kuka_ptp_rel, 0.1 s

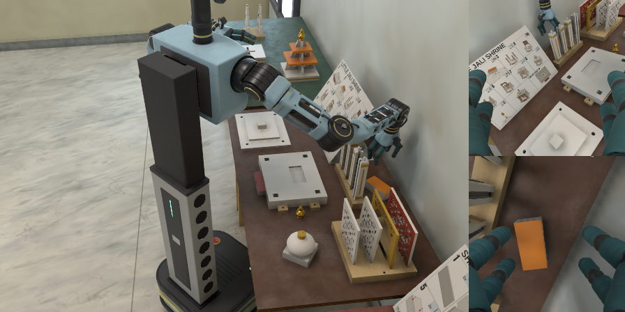R joints 28 51 -22 67 61 -83 12, 495 -468 109, 8 11 -99, 95 -30 4, 68, tips 19 -42 131, 19 42 131, -19 42 131, -19 -42 131. L joints 2 36 14 129 -79 86 -149, 387 154 387, 18 -90 -40, -96 -7 -27, 112, tips 19 66 131, 19 -66 131, -19 -66 131, -19 66 131. Torso joints 802. Base. Camera -849 -1068 1198, 54 57 -62, 71 -71 -3

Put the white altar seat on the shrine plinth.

R: PTP_REL {A1 -0.20, A2 -0.18, A3 -0.76, A4 -1.35, A5 -0.78, A6 0.61, A7 -1.51}
